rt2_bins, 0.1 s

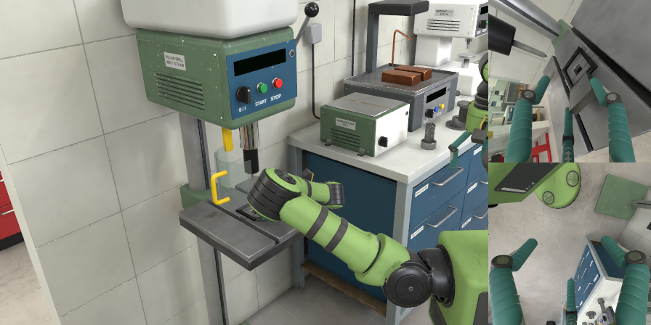R 281 -3 252, 0 1 -100, 0 100 1, 102. L 471 481 56, 57 69 -44, 53 -72 -45, 71. Camera -647 438 727, 90 9 -43, 6 -100 -7

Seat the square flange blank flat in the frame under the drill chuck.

0 129 128 128 128 128 128 0 131 130 127 127 128 122 103
